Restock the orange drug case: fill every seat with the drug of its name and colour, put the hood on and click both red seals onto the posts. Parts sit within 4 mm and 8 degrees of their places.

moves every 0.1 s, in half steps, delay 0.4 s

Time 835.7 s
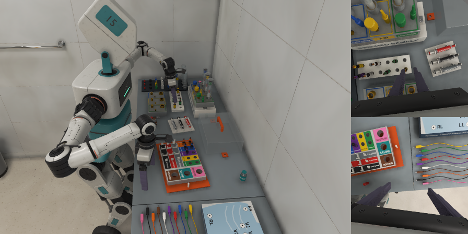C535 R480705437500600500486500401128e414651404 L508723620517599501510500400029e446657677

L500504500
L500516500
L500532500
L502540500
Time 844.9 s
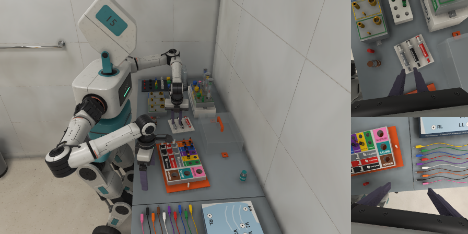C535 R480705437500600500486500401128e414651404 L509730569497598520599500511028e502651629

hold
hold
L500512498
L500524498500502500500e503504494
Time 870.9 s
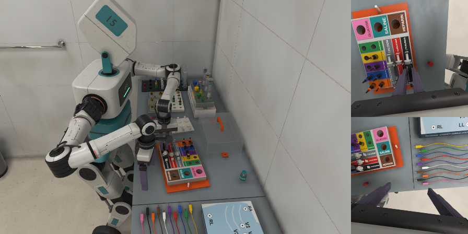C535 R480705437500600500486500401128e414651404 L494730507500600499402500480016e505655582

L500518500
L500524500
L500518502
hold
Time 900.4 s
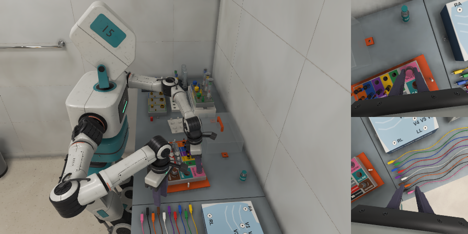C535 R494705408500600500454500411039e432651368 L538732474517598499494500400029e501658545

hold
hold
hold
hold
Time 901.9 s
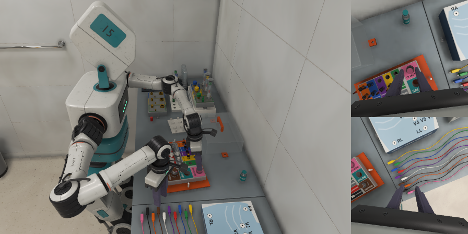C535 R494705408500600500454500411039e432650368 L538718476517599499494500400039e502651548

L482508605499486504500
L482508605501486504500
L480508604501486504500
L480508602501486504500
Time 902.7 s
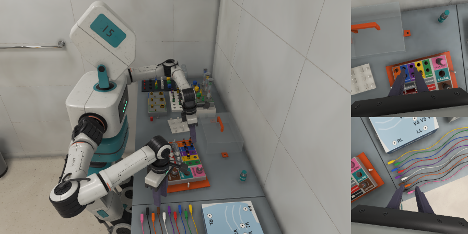C535 R494705408500600500454500411039e432651368 L531716519514599500515498401029e499649590

L481506600501486504500
L482506603499486504500
L482506603499486504500
L480506602499486504500
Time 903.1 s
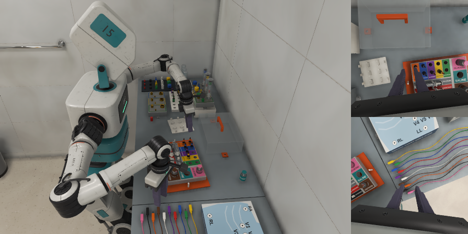C535 R494705408500600500454500411039e432651368 L527717539512599501524498403029e489651610

L481504600501486502500
L483504601501486502500
L482506603499486504500e424502544
L482506603499486504500
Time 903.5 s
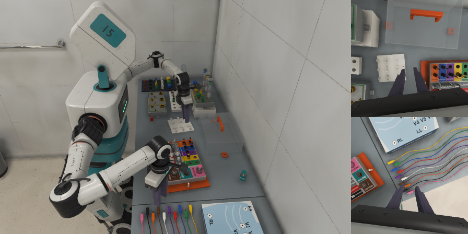C535 R494705408500600500454500411039e432651368 L523718561510600501534497406029e474653626

L483504601501486502500
L482504603501486502500
L482506603500486502500
L480506602500486502500
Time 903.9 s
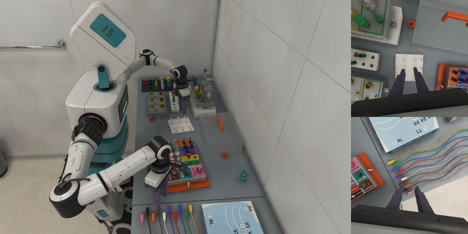C535 R494705408500600500454500411039e432650368 L519719584508600501544497410029e457654636

L480506602501486502500
L482504603501486504500
L483504601499486504500
L483506601500486502500
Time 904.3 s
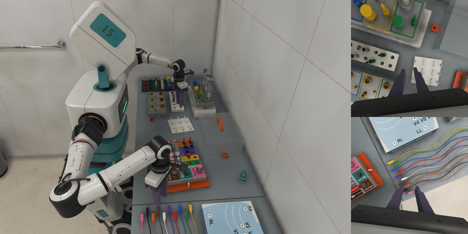C535 R494705408500600500454500411039e432650368 L515720607506600501554497416029e443656641

L480506602501486502500
L480504602501486502500
L483504601500486502500
L483506601500486502500
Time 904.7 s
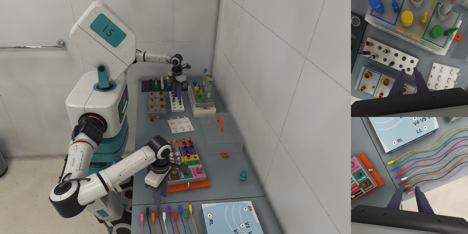C535 R494705408500600500454500411039e432650368 L511721629503600500562498422029e434657642

L483506601501486502500
L484504595501488502500
L487504575501490502500
L492504552502494500500
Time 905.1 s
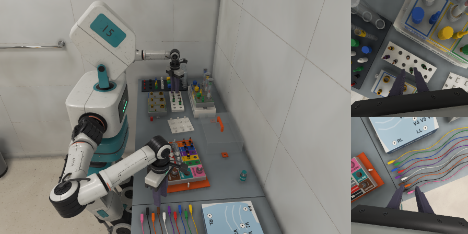C535 R494705408500600500454500411039e432650368 L507722652501600499570499429029e432657642

L498502526502496500500
L500500508
hold
hold
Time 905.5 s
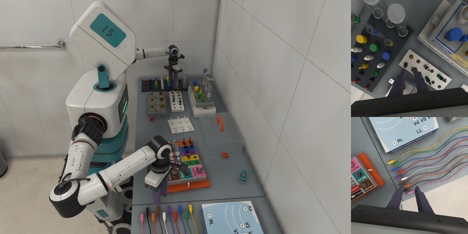C535 R494705408500600500454500411039e432650368 L504724672500600499576500435029e435657642

L500516498
L499532498
L499540498
L498542500
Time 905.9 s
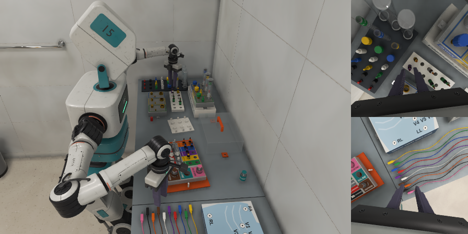C535 R494705408500600500454500411039e432650368 L504724673499600500577500436029e435657642

L500538500
L502530500500500498500
L500518500
hold
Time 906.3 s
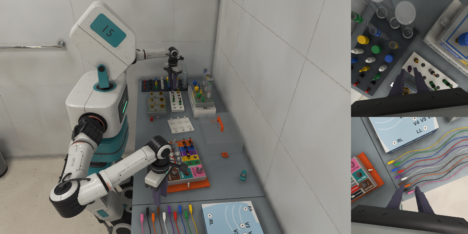C535 R494705408500600500454500411039e432650368 L503730672499600500577500436029e435658642

hold
L500498500500500500483
hold
hold
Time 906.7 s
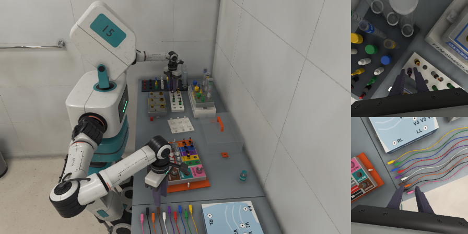C535 R494705408500600500454500411039e432650368 L503736672500600500577500436029e435658642

hold
hold
hold
hold
hold
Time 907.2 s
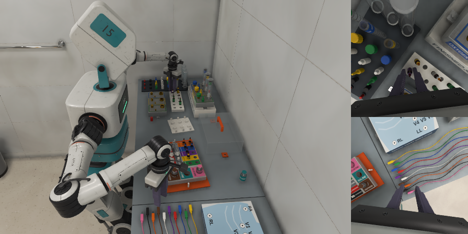C535 R494705408500600500454500411039e432650368 L503736672500600500577500436015e435658642

L500474500
L500444498
L501418494
L504410484
L509432453
L514462421
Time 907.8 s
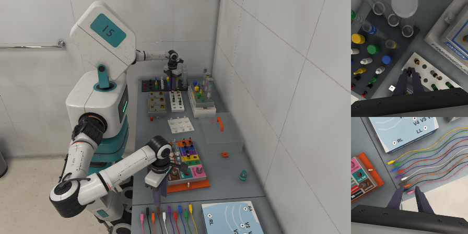C535 R494705408500600500454500411039e432650368 L503730672500600500577500436015e434658642

L517484403
L518496395498498500500
L521500394498496501500
L520500396
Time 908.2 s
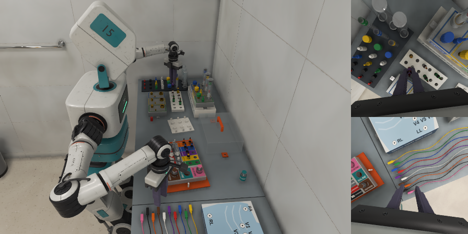C535 R494705408500600500454500411039e432650368 L506715660500600501577500436015e433656642

L520502396498498500500
L518502395498498500500
L519500393
Re500500502 L521500394498498500500e545496492
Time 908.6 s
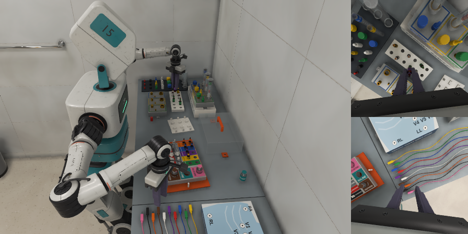C535 R494705408500600500454500411039e432650368 L510714637500600501578501438015e435657642

L520502396
L520500398498498500500
L520500396498498501500
L520500396500498502500
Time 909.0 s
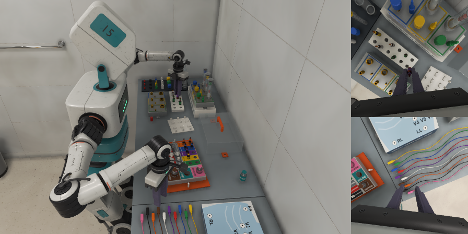C535 R494705408500600500454500411039e432650368 L513715616500600501579500439015e443657641

L518500395500498500500
L518500395498498500500e568494465
L520500398498498500500e569494461
L520500398498498500500e571498453
